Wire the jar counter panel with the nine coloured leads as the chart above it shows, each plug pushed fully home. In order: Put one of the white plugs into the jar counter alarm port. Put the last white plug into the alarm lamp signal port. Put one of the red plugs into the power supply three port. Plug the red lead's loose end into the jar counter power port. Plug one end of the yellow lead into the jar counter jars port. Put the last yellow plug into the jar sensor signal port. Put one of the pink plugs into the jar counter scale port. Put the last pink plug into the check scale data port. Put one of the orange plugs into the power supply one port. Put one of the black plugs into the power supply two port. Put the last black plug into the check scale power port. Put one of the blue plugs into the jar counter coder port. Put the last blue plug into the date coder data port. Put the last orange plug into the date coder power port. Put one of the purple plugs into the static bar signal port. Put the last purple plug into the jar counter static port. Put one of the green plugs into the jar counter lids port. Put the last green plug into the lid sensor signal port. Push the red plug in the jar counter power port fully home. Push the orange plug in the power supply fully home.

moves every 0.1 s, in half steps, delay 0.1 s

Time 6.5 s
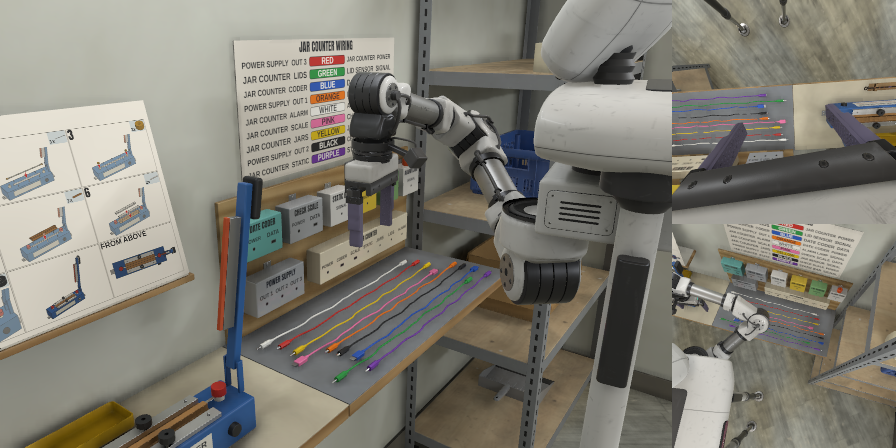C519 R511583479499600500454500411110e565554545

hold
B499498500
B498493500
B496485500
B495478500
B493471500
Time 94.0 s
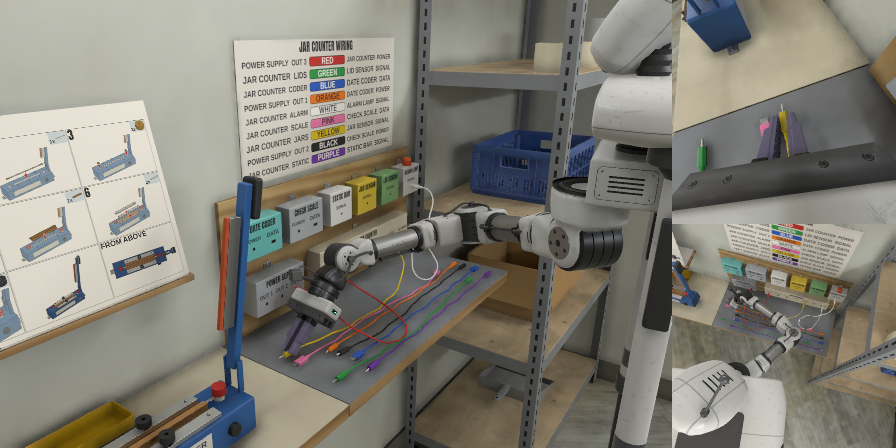C519 R470659515450571450429500571011e581610585

R572430506502522494500
R586434501502524494500
R594442506500526494500
R597448512501526492500
R598452524501524492500
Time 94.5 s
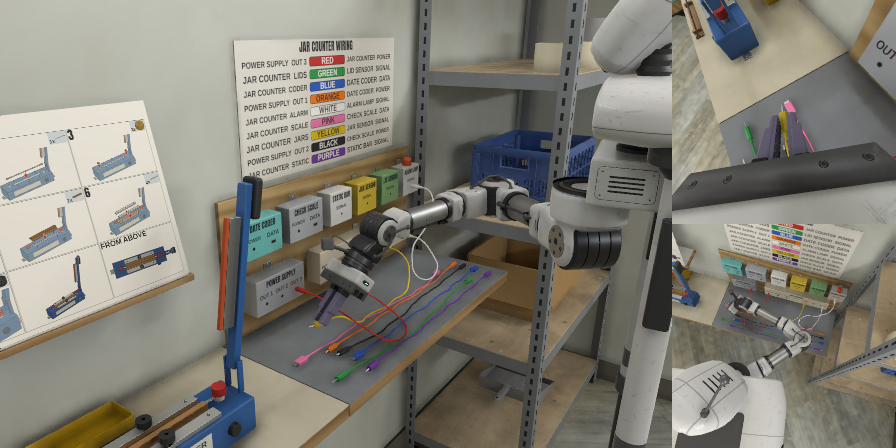C519 R488644516445574461444502583011e595598590

R597456536501524492500
R594462552499524492500
R589464561499526492500
R583466571498526494500
R578466577500526496500
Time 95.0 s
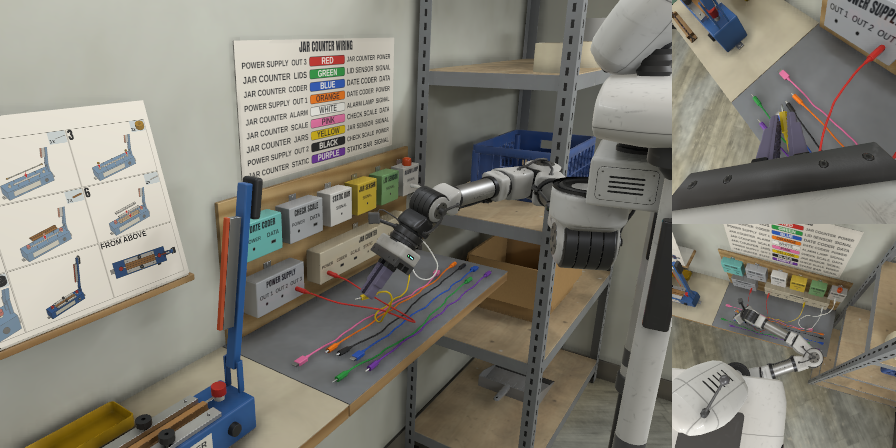C519 R514632528442577475466505594011e629587589

R571466586500526496500
R565464592500528498500
R556460597500530500500
R548458598500532502500
R540458604502534502500
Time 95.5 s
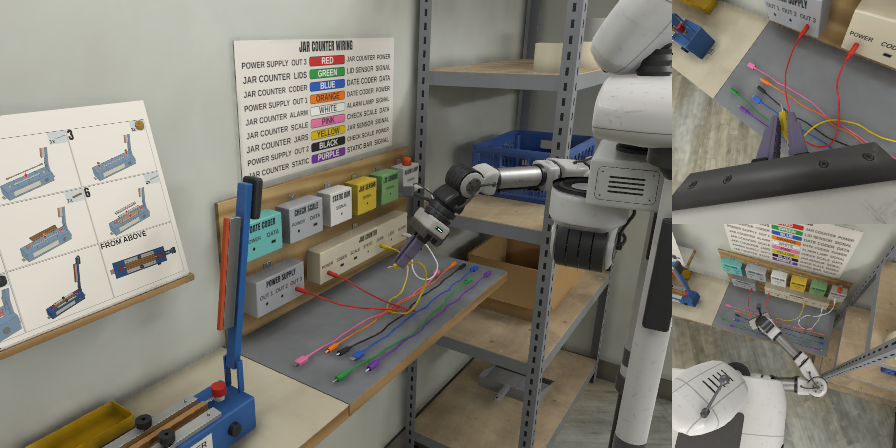C519 R532622550438578490491505599011e657585578

R531458607502534502500
R523458610504536502500
R513458611504538504500
R501462612506538504500
R487466613506538504500
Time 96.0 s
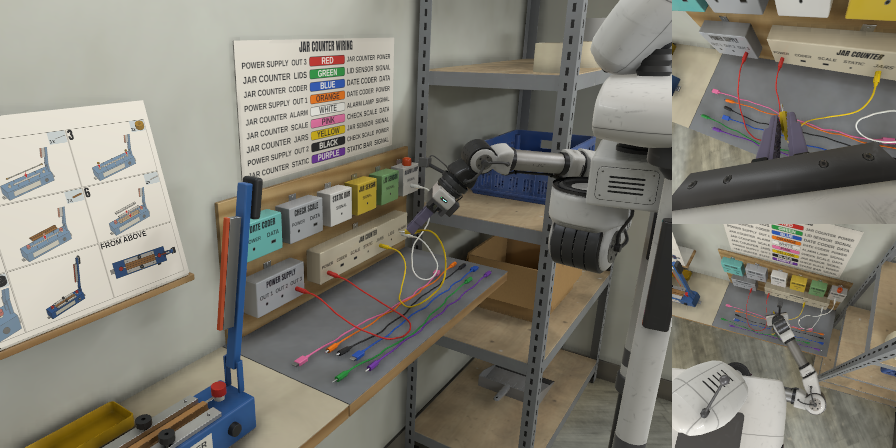C519 R538612578436576512522504597011e665580572

R471476612506538504500
R455484607506536504500
R444496594506532502500
R441504580506530502500
R449510556504524502500
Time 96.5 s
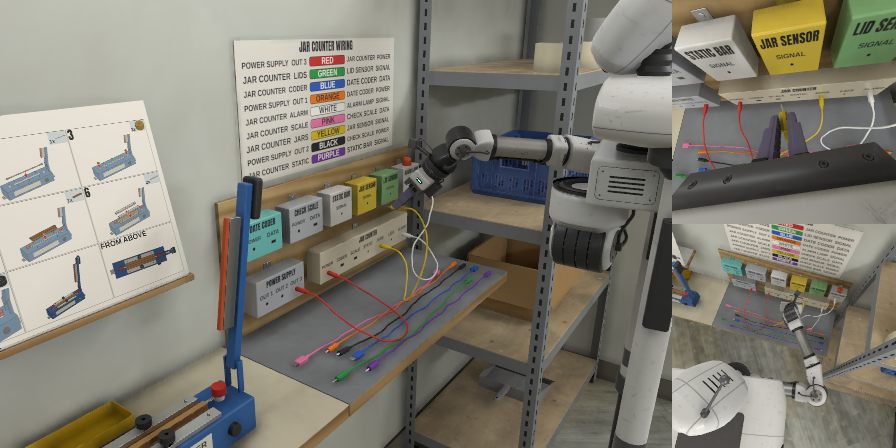C519 R531607602440574532548501588011e655574577

R463512535504516502500
R481508516502508500500
hold
hold
hold
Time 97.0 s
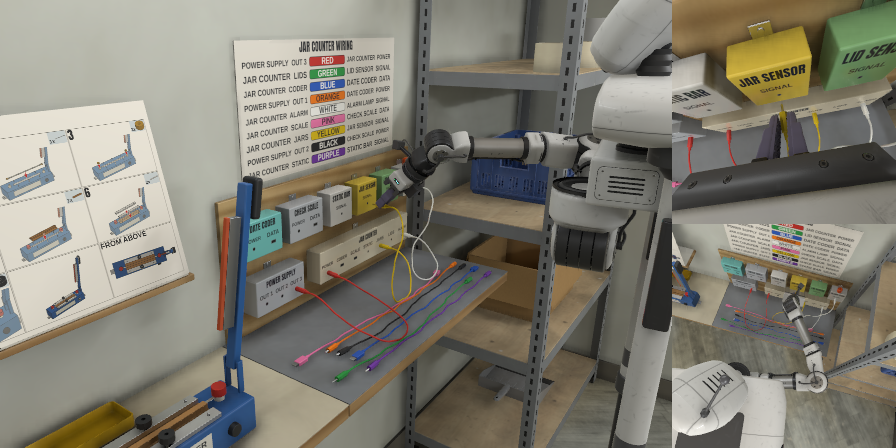C519 R523609611444572541559500581011e646572581

hold
hold
R498502498
hold
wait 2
R494500505500502500500
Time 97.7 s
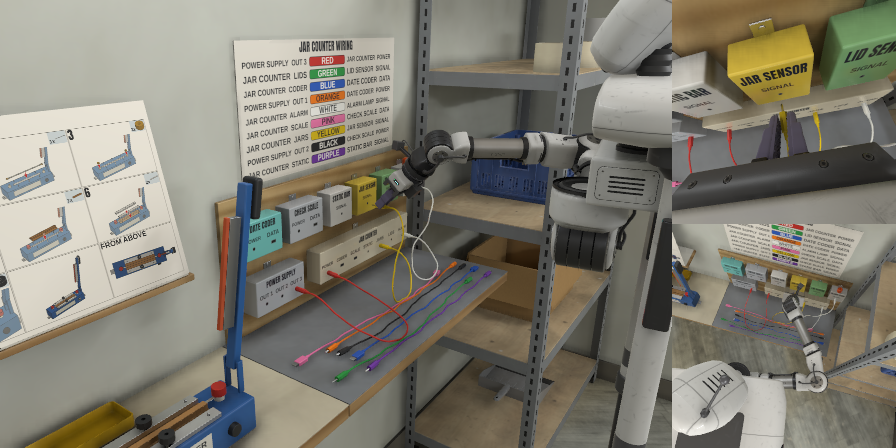C519 R523609611444572541559500581011e646572581

R485498513
R483500515
R485500511
R487500509
R487500511
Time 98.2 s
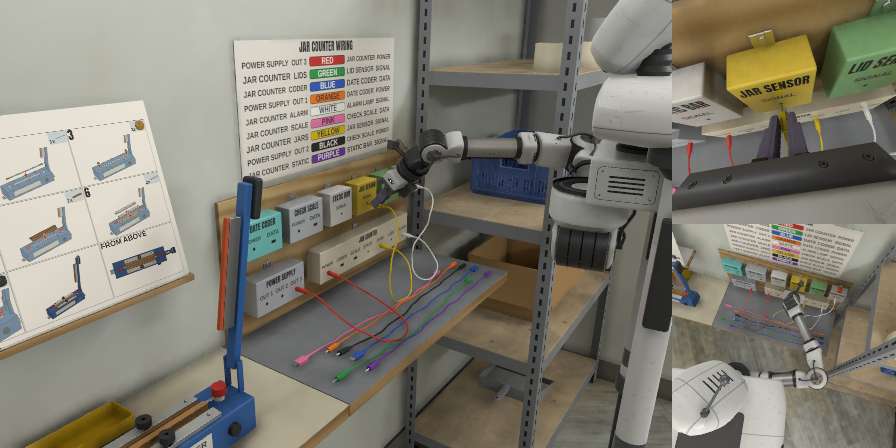C519 R519609613445573541560500580011e642572583

R485500513
R485502511
R485502511
R485502511502500502500
R485502511
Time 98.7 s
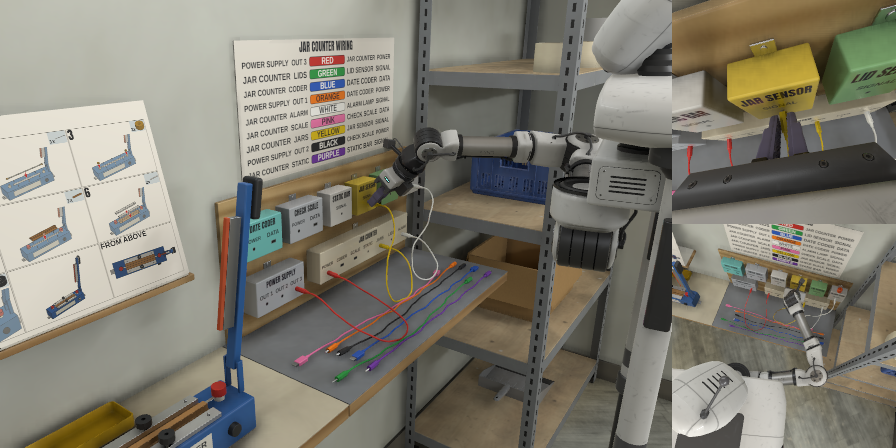C519 R517609615445573541560500580011e639572584

hold
R496500504
R500500500
R502500500
hold
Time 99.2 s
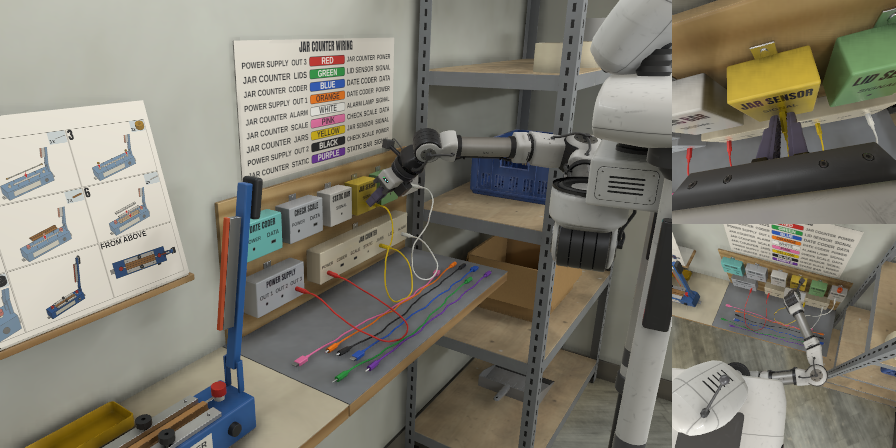C519 R517609615445573541560500580011e639572584

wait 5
R502500500500500500510
hold
hold
hold
hold
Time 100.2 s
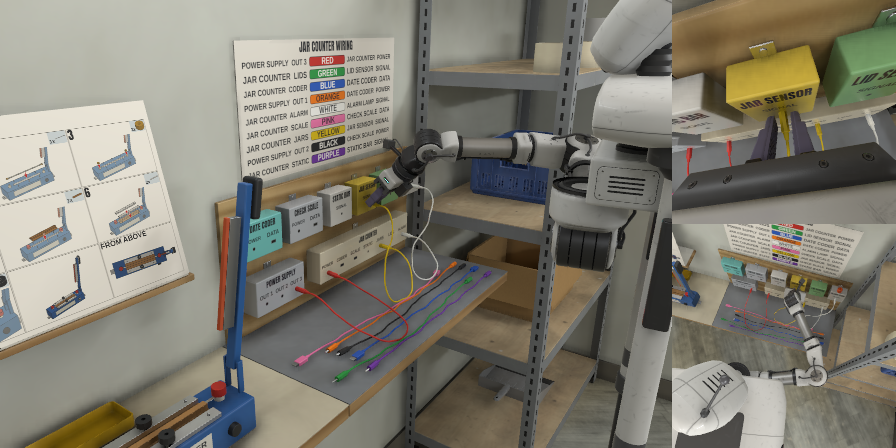C519 R517609615444572541559500580021e640572584

hold
R506492496
R515476489
R534466481500508500500
R556464472500518500500
R575476470500528500510
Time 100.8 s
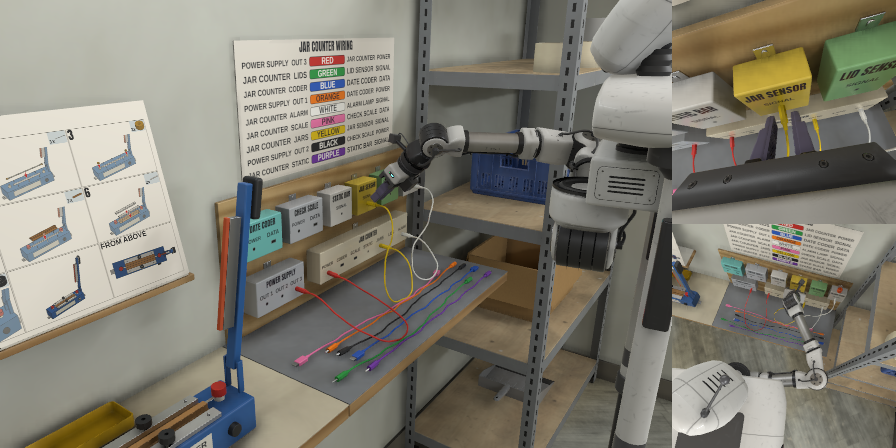C519 R522604612446572543562500578021e643570582

R582492473500534500500
R582514479498538500500
R578532484498540500500
R573550490500540500500
R569566496500538500500
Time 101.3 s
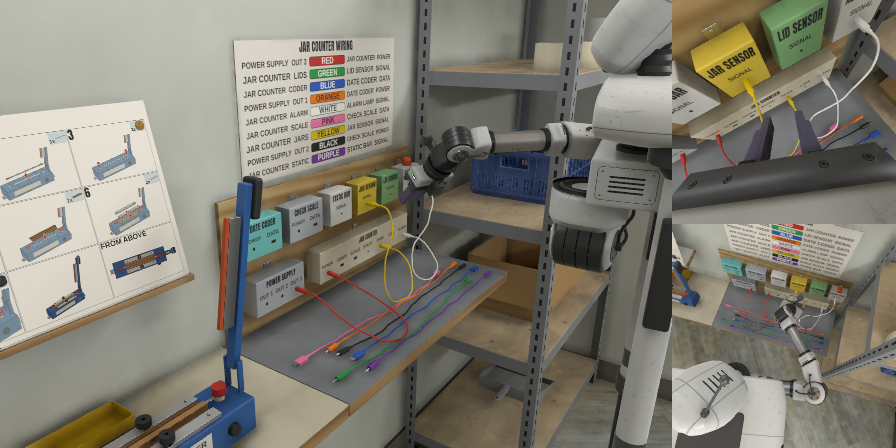C519 R544607606463572559585501553031e656564573

R564578503500538500500
R557588509500540500500
R549594514500540500500
R541598515498538500500
R537596519498538500500
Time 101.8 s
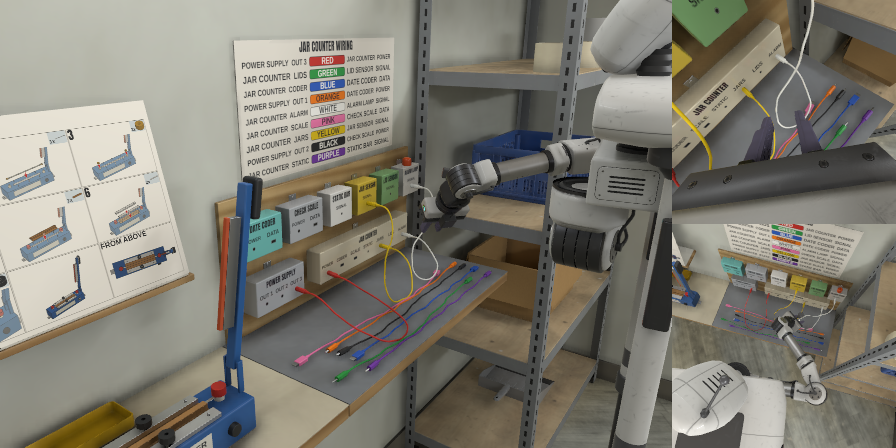C519 R557627608482572568597502524031e657569575

R530592521500540500500
R522582522502538500500
R514570521502534498500
R509552519500528496500
R505536512500522494500
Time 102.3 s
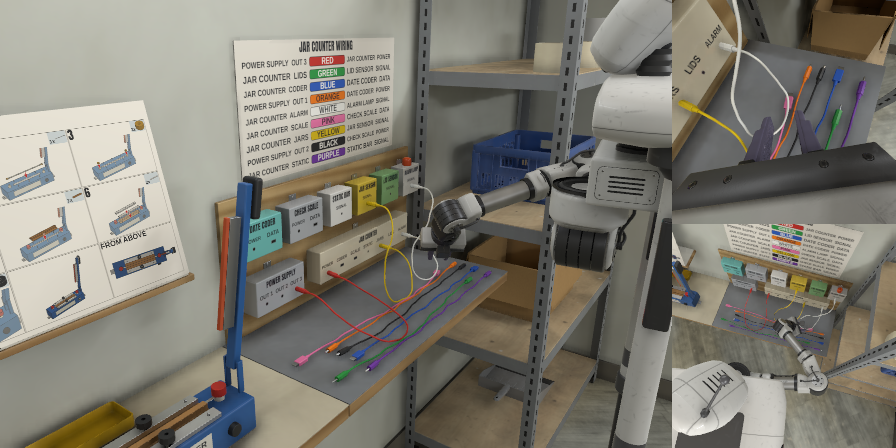C519 R563648613504571570600502492031e648581582

R502520506502512496500
R500508502
R502502502500502500500
hold
hold
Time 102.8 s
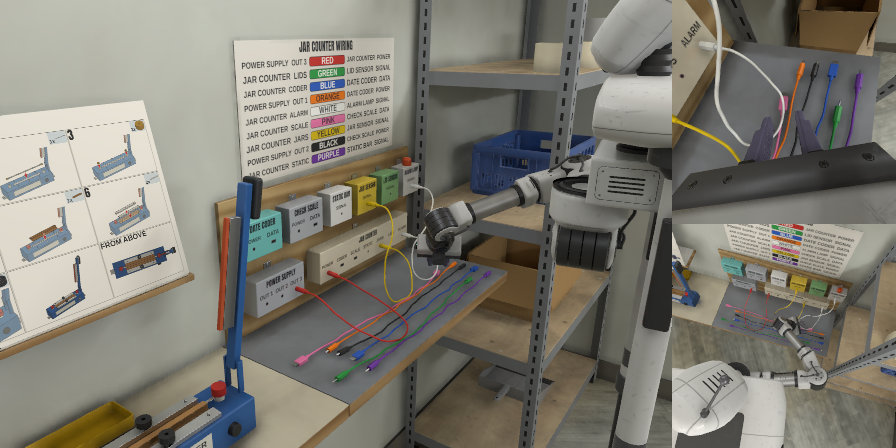C519 R563652615511571570599500484031e643585585

R507500507500506500500
R519500516500514500497
R532502529500524500500
R539506535500532500500
R537514533500532500497
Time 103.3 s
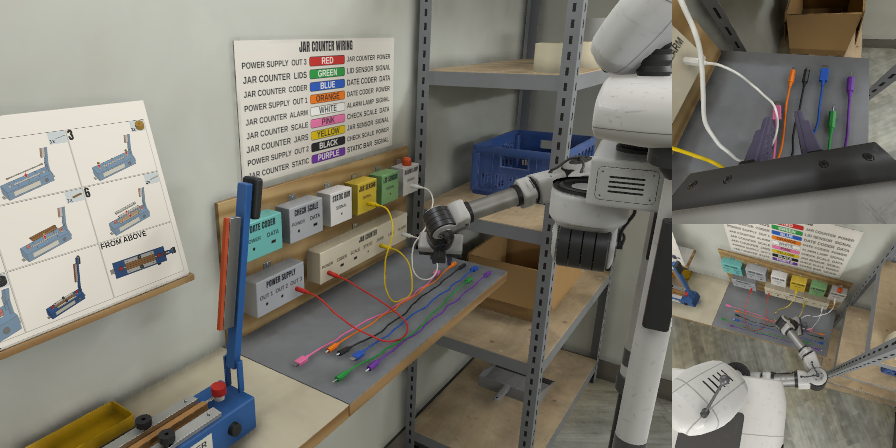C519 R568652619519571568596500473028e643586585

R528524526500524500500
R515534515500514500500
R501538508
R481528509
R465512515
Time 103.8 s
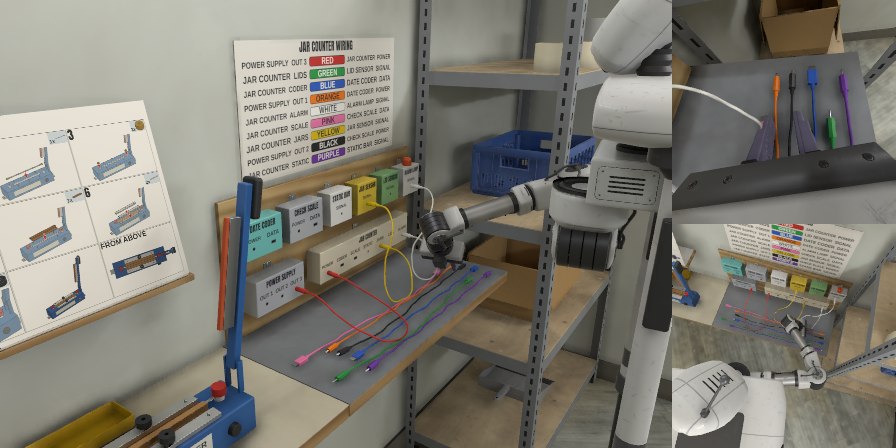C519 R572660624529571564591500458027e642591586

R456502519
R458500519
hold
R498498504
R508498499
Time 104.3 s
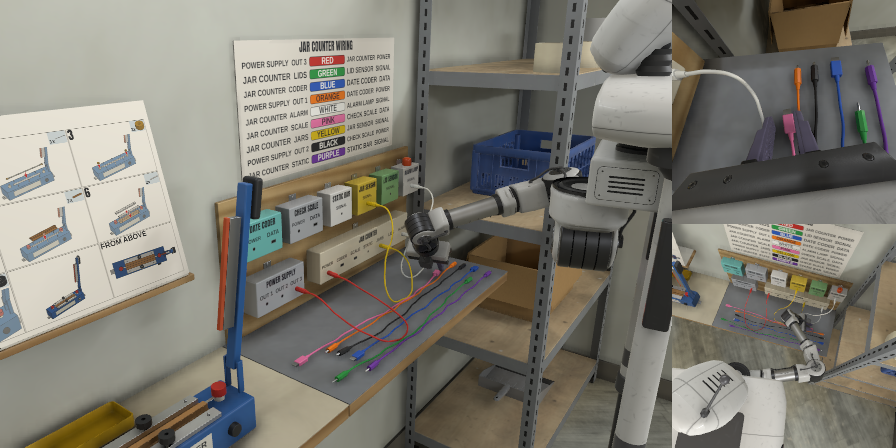C519 R564661628529571564591500458027e634593589

hold
hold
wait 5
R498500500500500500490
hold
hold
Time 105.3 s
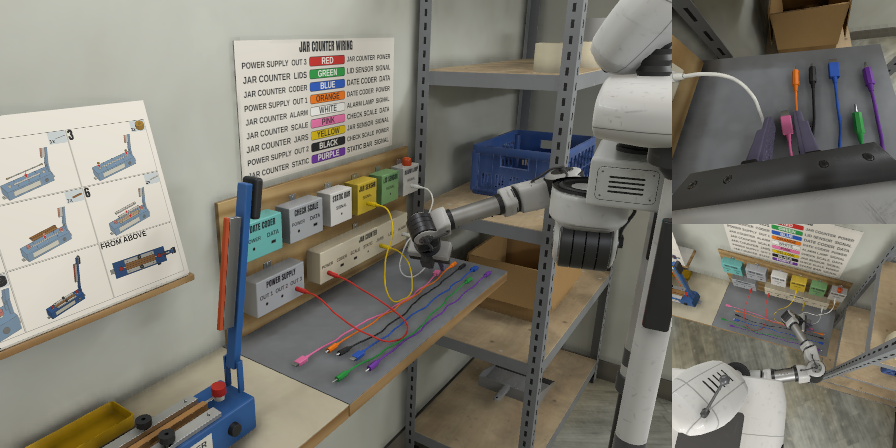C519 R565660627529571564591500458027e634593588

hold
hold
hold
R503504508500496500500
R510508523500492500500
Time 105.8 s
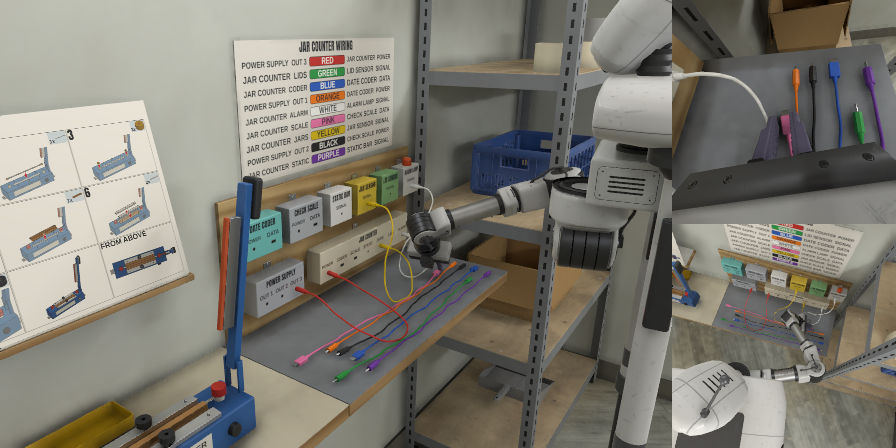C519 R565660627529571564591500459017e634593588

R515512533500490500500e521490494
R515512533
R512512529500496500500
R508508523
R507506515500500500530
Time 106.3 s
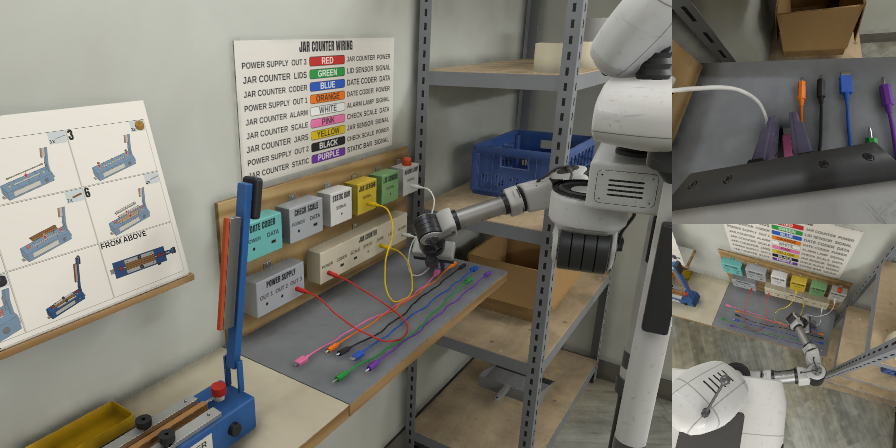C519 R568663635525571566593500464017e638592587

R503502508500500500500
hold
hold
hold
hold
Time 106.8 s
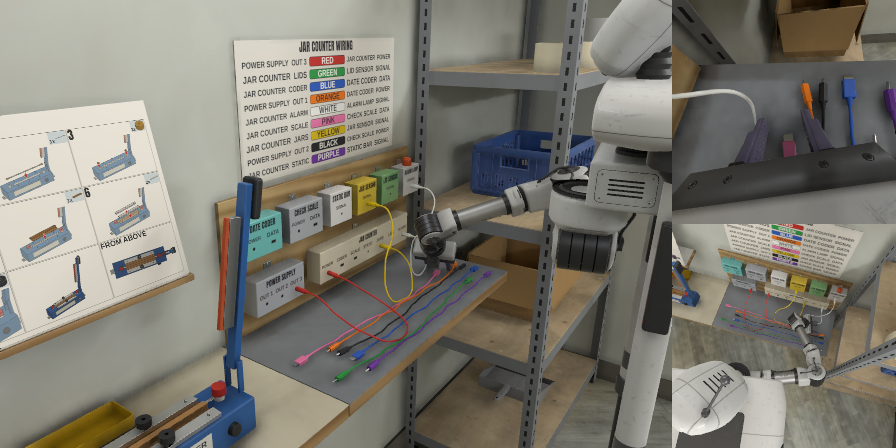C519 R569664636525571566593500464047e638592587

R498500494
R493500481
R488500473
R486500469
R486500469
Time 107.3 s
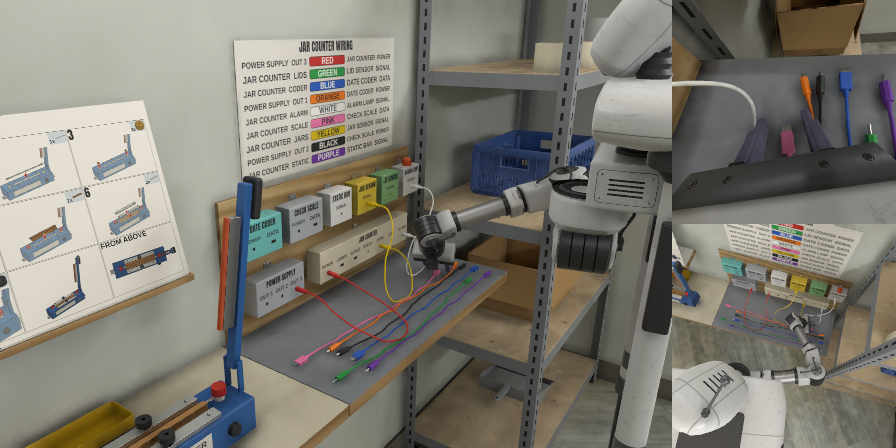C519 R567664633525571566593500464047e638592587

R488502473
R492502479
hold
hold
hold
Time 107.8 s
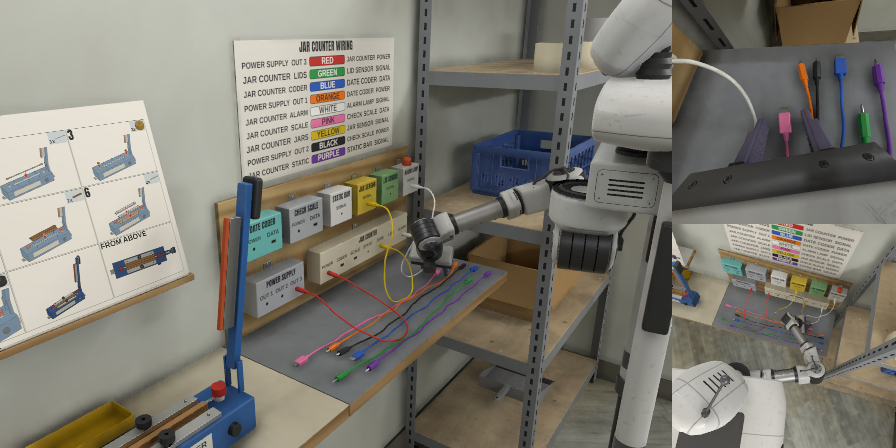C519 R565664627525571566593500464047e636593588

R500500500500500500460
R500500500500500500460
R500500500500500500460
R500500500500500500463
hold
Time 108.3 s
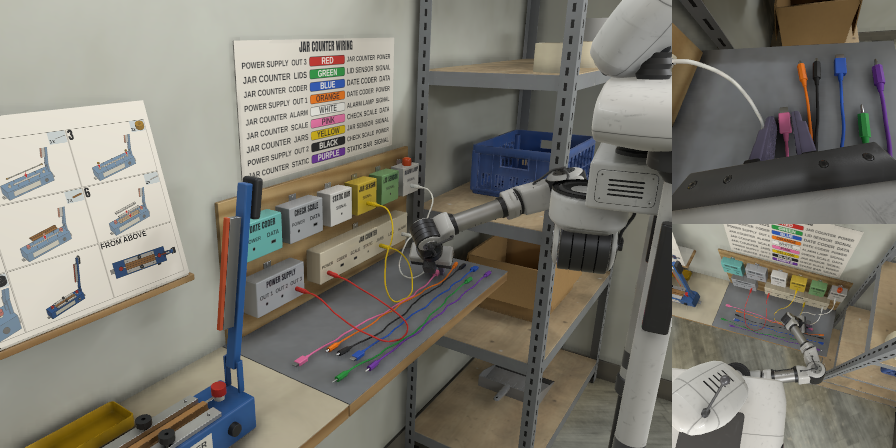C519 R565664627525571566593500464016e636593588

hold
hold
hold
R500496500
R501482490500498502500
R504462478498496502500
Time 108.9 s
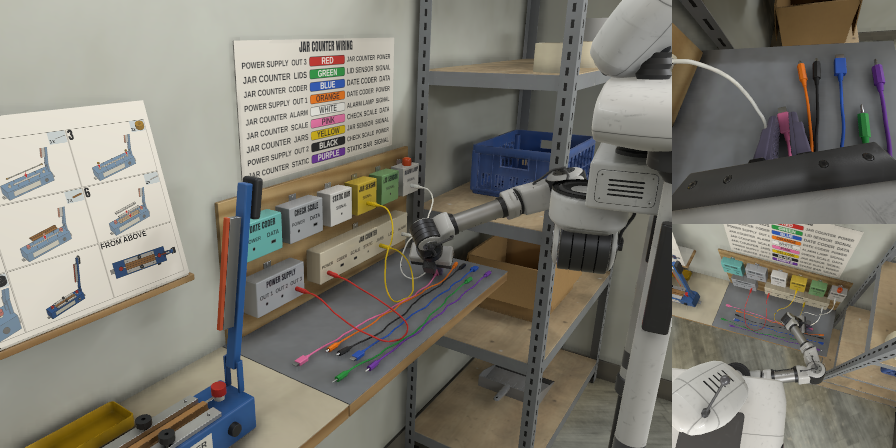C519 R565664627525571566593500464015e636593588

R507438464496492504500
R508420452494488505500
R511410443492484505500
R511406439490478503500
R509406437488472503500
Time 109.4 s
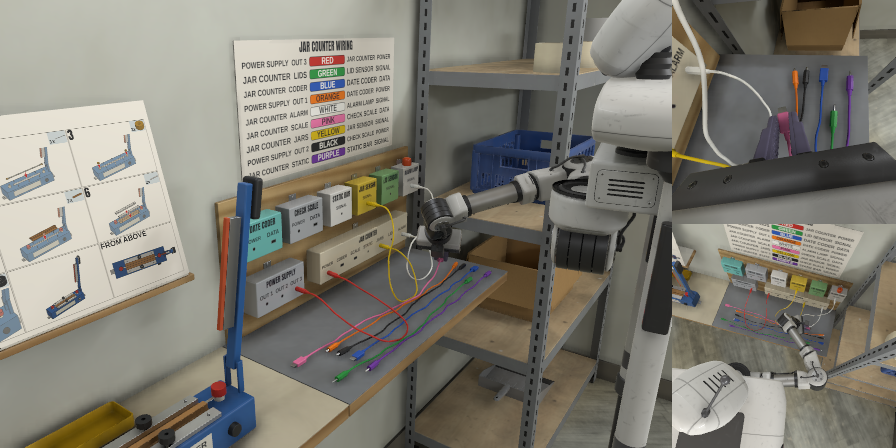C519 R567645616515575565597502474015e647581582

R507408436488468501500
R501410438486464499500
R499412440486462499500
R504424428482462499500
R509442412480464498500
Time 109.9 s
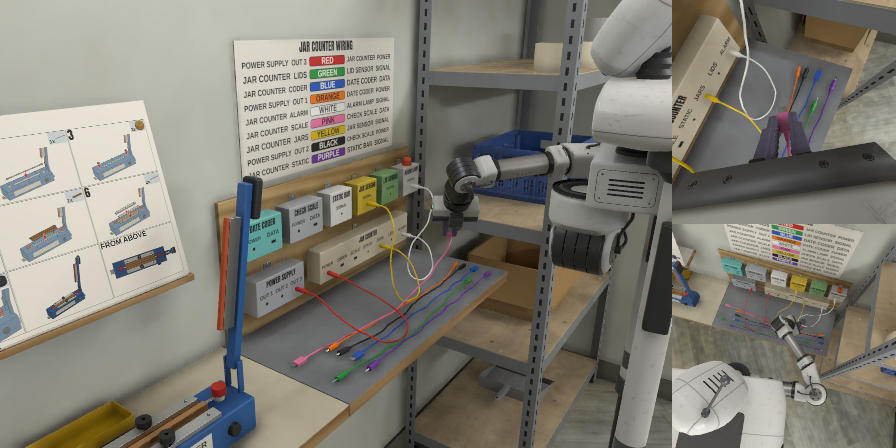C519 R567624602499581559600501500015e658572574

R500462400480464496500
R480478398484464495500
R447498415493466491500
R414514441501468490500
R394526467509470491500
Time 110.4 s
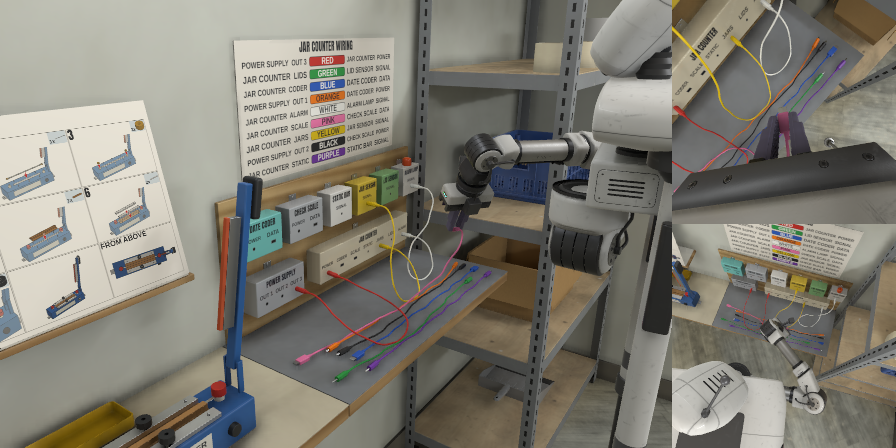C519 R564615579486588546595499531015e660569572

R387530487515474493500
R387534505516476497500
R388538517518476501500e395522538
R395546534517474507500e425562538
R402552548515470511500
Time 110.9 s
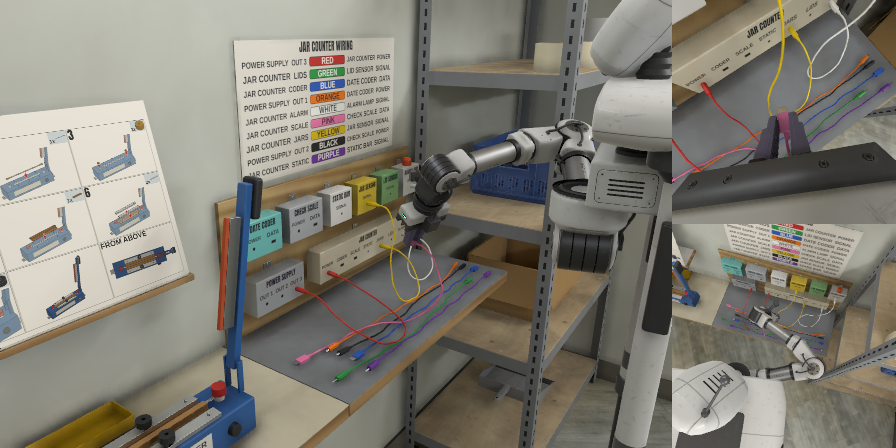C519 R536623576480583552585489551015e630565584

R417558561511468517500
R432558571508466521500
R452556574504468522500
R466552571500470520500
R479540557499476516500
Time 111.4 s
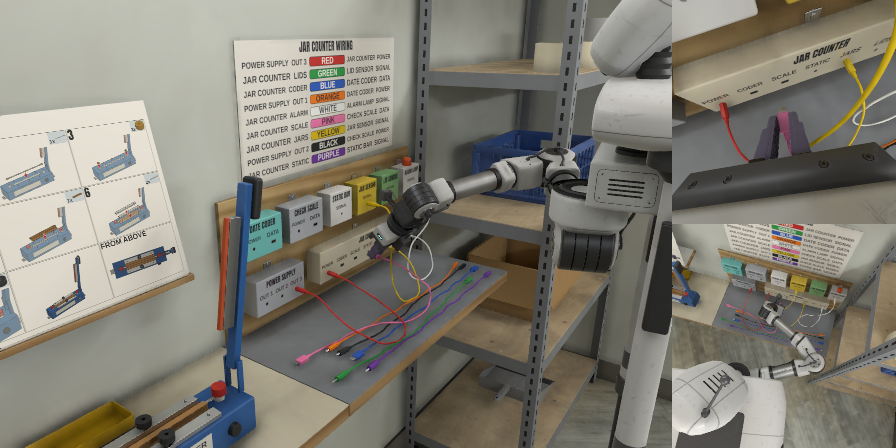C519 R517637591456574550570493571015e628582589

R489528541499484512500
R496514524499492508500
hold
hold
hold
